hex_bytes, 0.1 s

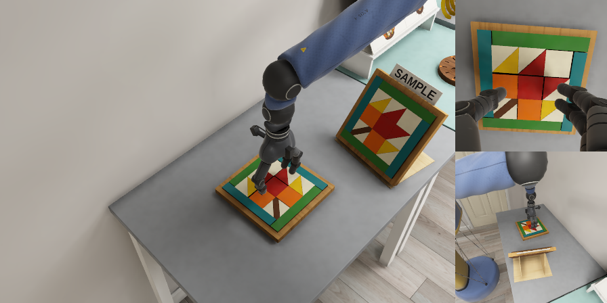R 78 978 778, 0 100 1, 72 0 70, 88, tips 0 -55 177, 15 55 178, -15 55 178. Base. Camera 1045, -4 74 67, 100 6 0

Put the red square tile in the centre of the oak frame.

7BA7FC7188008008006938007E7809800800800800800800800800800
